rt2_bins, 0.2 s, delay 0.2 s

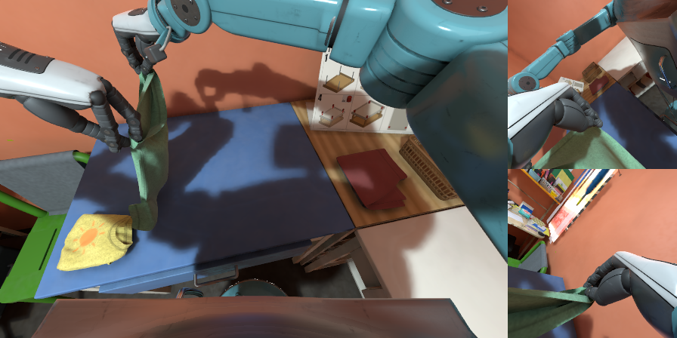R 558 239 1116, 20 37 -91, 42 80 42, 0, tips 14 44 122, 21 51 125, 4 53 125. L 342 195 1115, 3 -12 -99, -24 96 -12, 0, tips 10 -49 122, 20 -37 120, 5 -56 128. Base. Head 0 55. Camera 155 0 1315, 57 0 -82, 0 -100 0

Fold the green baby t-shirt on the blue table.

0 131 108 113 125 129 123 255 128 128 128 128 128 128 128 128 128 132 108 113 132 128 135 255 128 128 128 128 128 128 128 128 128 128 128 128 128 128
